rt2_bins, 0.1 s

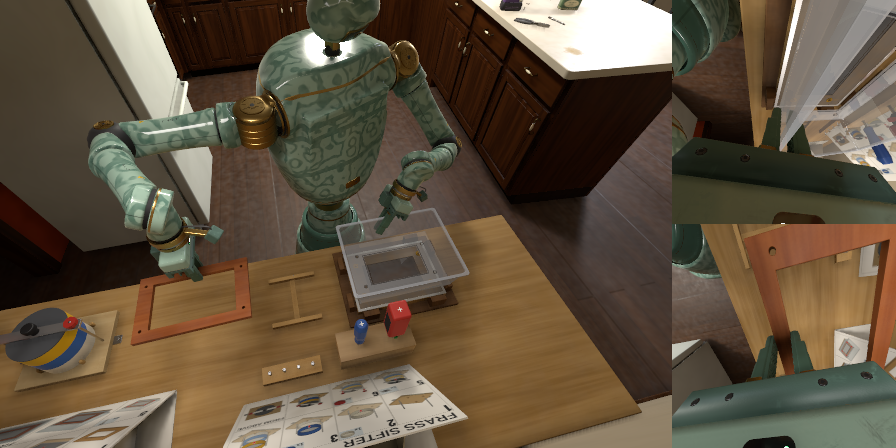R 248 -530 254, 0 0 -100, 92 -40 0, 20. L 338 -53 114, 0 -55 -84, 87 -42 27, 10. Base. Camera 721 -485 854, -50 36 -78, 61 79 -2

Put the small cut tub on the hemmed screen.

0 128 128 128 128 128 128 254 129 128 125 127 129 128 255 128 128 128
